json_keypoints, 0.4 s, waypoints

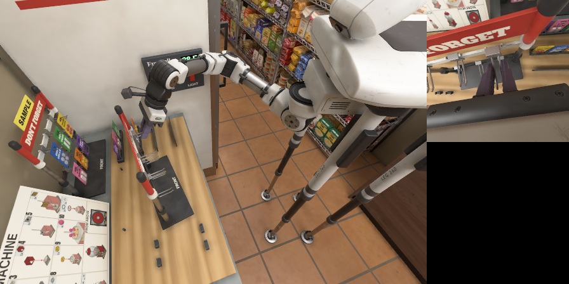R 806 148 1174, 45 28 -85, 52 -85 0, 14. Base. Camera 529 583 1683, 5 -62 -78, -100 -6 -1
{"arm": {"points": [751.5, 114.8, 1275.4, 797.0, 162.5, 1173.7, 814.8, 133.5, 1173.8]}, "base": [0.0, 0.0, 0.000]}

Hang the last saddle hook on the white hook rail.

{"arm": {"points": [759.8, 119.5, 1269.3, 809.1, 161.3, 1167.6, 819.6, 144.2, 1167.7]}, "base": [-0.1, 0.1, 0.000]}
